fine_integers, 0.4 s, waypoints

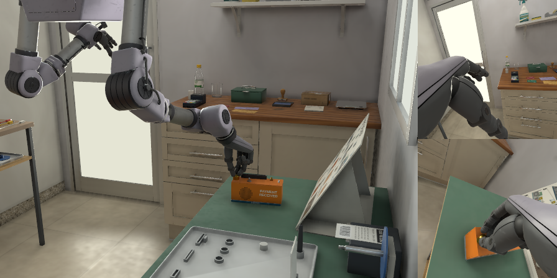R 297 -353 94, 0 0 -100, 98 -21 0, 7, tips 15 36 124, 21 59 126, 5 57 126, -11 40 66, -27 38 59. L 439 333 452, 62 -12 -77, -64 -66 -41, 96, tips 15 13 123, 26 -106 124, 5 -107 125, -16 -106 122, -40 -102 103. Base. Camera -820 -1014 550, 80 55 -26, 56 -83 -1
29652,-35293,9428,-24385,-19781,-45,680,1482,3625,12448,2146,5867,12557,500,5744,12565,-1131,4009,6581,-2702,3751,5950,43853,33261,45228,-25332,12135,-9745,9600,1519,1251,12285,2596,-10578,12431,500,-10663,12489,-1612,-10638,12167,-3973,-10207,10316,0,0,0

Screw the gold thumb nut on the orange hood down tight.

29460,-35233,8833,-30211,-8550,75,772,1513,3733,12429,2155,5857,12555,500,5990,12778,-1159,3969,6563,-2739,3774,5906,43785,33247,45194,-25347,12143,-9732,9600,1453,1254,12304,2599,-10510,12419,500,-10666,12484,-1612,-10641,12165,-3973,-10203,10318,-1,4,1
